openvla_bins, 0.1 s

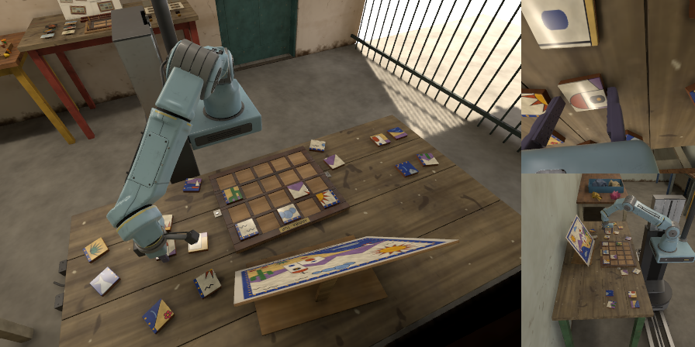R -248 215 676, 3 66 75, 31 71 -64, 62. Base. Camera 656, -4 -66 -75

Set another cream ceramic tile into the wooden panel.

128 129 129 128 128 128 171 128 128 128
